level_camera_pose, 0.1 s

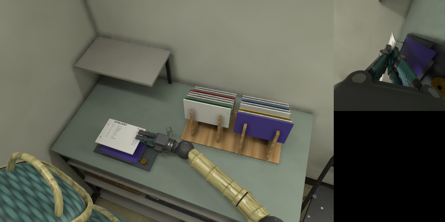R -249 1117 674, -93 -2 38, -2 100 0, 3. Base. Camera 1213, -9 80 59, 99 11 0
R438779419407498538498600500003 B500500500

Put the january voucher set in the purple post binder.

R438780419407498537498600500000
